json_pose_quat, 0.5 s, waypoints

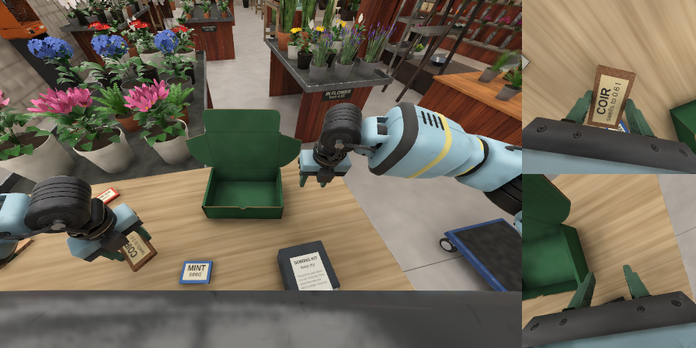R 479 -150 144, 14 1 -99, -1 -100 -1, 51. L 318 328 87, 0 -1 -100, 76 -65 0, 57. Base. Head 0 50. Camera 172 0 548, 64 0 -77, 0 -100 0
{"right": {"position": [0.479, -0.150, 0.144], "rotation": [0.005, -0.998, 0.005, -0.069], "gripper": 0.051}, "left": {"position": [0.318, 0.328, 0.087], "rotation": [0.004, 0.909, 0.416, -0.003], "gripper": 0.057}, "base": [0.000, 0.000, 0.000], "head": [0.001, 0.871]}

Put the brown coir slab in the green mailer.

{"left": {"position": [0.443, 0.189, 0.118], "rotation": [-0.002, 0.988, 0.153, -0.002], "gripper": 0.047}}
